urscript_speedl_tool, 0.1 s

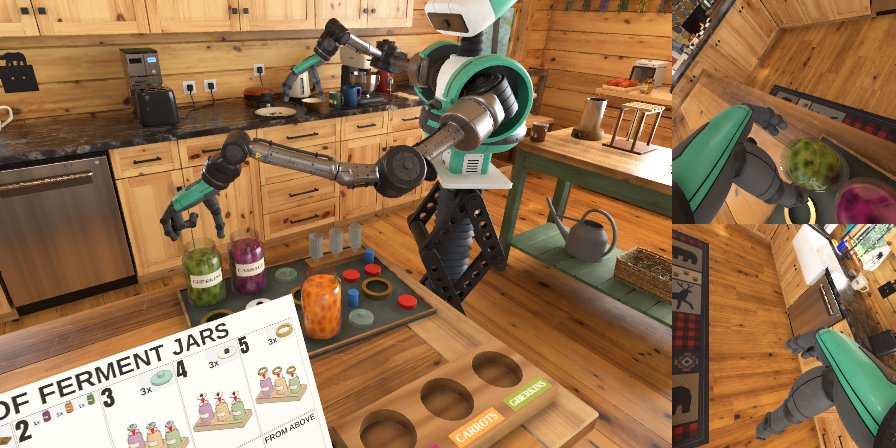R -100 275 1424, 1 100 0, -100 1 5, 96, tips 15 -12 123, 21 106 124, 4 106 125, -13 107 122, -28 104 102. L -292 444 817, 0 100 0, 100 0 3, 81, tips 15 1 124, 24 -95 125, 6 -95 125, -10 -40 66, -21 -39 59. Base. Camera 1547, 0 46 89, 100 -1 0

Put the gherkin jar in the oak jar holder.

speedl(in_tool([0.000, 0.000, 0.000, 0.00, 0.00, 0.00]), a=5) # right
rq_move(0) # right
set_thumb([0.000, 0.000, 0.000]) # right
set_index([0.000, 0.000, 0.000]) # right
set_middle([0.000, 0.000, 0.000]) # right
set_ring([0.000, 0.000, 0.000]) # right
set_little([0.000, 0.000, 0.000]) # right
speedl(in_tool([0.006, -0.003, 0.033, 0.00, 0.00, 0.00]), a=5) # left
rq_move(40) # left
set_thumb([0.000, 0.000, 0.000]) # left
set_index([0.000, 0.000, 0.000]) # left
set_middle([0.000, 0.011, 0.000]) # left
set_ring([0.000, 0.000, 0.000]) # left
set_little([0.000, 0.000, 0.000]) # left
set_base([0.000, 0.000, 0.00])
